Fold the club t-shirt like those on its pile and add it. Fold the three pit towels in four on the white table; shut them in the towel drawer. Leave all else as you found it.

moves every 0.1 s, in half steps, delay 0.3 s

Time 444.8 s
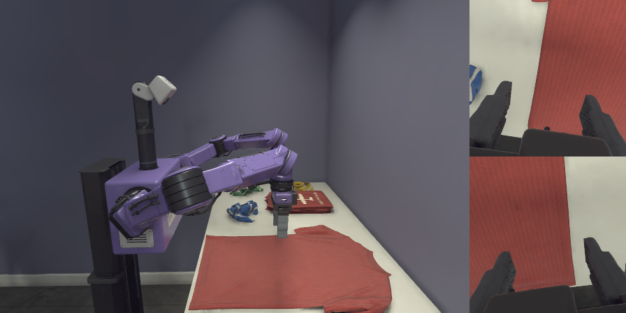C512 R530606469498600500502500400075e473551408 L543607572498600500499500400075e480566624

R437538607502482489500e530492548 L550542519501498487500
R437540607502482489496e534492556 L549542517499496488496
R437540607504482489500e534492566 L549544517499496488500
R439540607504482489496e536494572 L549542517499496488496
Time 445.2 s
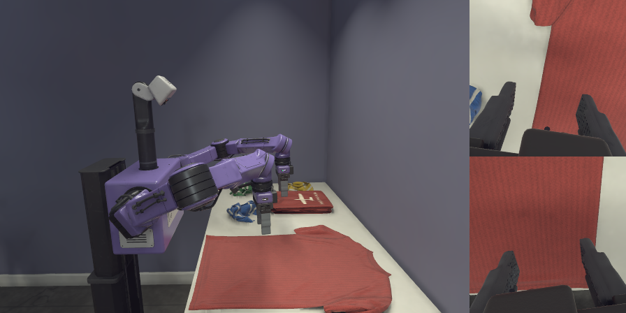C512 R519612487504600501512500401067e477550413 L551614575503600500500500400067e481570624

R442542608504482491500e534496582 L547542516501498487500
R442542608504482491496e534498591 L546542514500498490497
R444546610502482491500e531502597 L544542514500498490500
R444546610502482491497e529506604 L546542512498498490497
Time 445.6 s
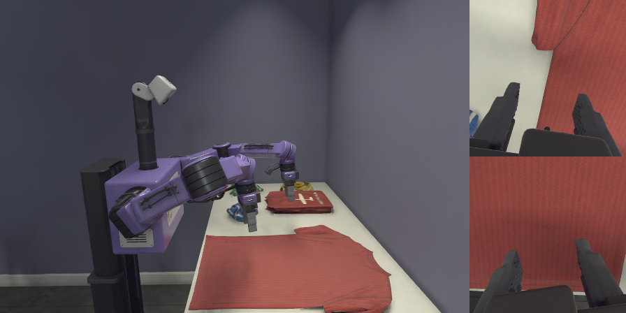C512 R509619505510599502522500402059e483549424 L559621578510600500503500400059e483574623

R446548610504482491500e524512607 L544542512498498492500
R446548610504482491496e518516611 L544540512498498492497
R448550609504482491500e511520615 L544542510500498492500
R448550609504482493497e505524614 L542542511500498490497
